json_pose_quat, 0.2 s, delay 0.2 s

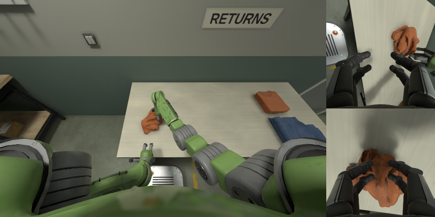R 537 32 70, 0 0 -100, -97 -25 0, 34, tips 18 -25 146, 18 25 146, -18 25 146, -18 -25 146. L 253 92 127, 56 -1 -83, 83 0 56, 45, tips 19 30 147, 18 -31 147, -18 -30 147, -18 31 147. Base. Head 0 57. Camera 102 2 872, 54 0 -84, 0 -100 0
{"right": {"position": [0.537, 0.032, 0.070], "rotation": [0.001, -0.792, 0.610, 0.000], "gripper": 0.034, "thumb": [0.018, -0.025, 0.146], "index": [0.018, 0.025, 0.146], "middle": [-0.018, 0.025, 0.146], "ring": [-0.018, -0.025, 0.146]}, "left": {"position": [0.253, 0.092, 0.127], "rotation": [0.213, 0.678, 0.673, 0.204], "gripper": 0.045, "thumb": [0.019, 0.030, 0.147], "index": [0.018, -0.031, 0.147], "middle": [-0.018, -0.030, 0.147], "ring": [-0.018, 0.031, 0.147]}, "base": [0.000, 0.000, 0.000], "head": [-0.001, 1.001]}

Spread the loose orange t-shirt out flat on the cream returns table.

{"right": {"position": [0.537, 0.032, 0.069], "gripper": 0.025, "thumb": [0.018, -0.020, 0.146], "index": [0.018, 0.020, 0.146], "middle": [-0.018, 0.020, 0.145], "ring": [-0.018, -0.019, 0.145]}}
